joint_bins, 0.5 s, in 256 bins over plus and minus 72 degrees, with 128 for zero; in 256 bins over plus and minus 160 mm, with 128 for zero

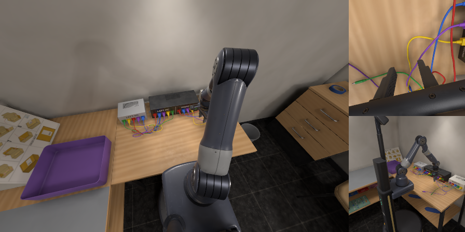R joints 20 43 97 -4 38 60, 455 -158 96, 1 -5 -100, 98 22 0, 43. Torso joints 552. Base. Head -12 53. Camera 14 138 770, 59 -12 -80, -20 -98 0

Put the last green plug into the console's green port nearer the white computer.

147 121 142 129 124 189 99 128 128 128 128 128 128
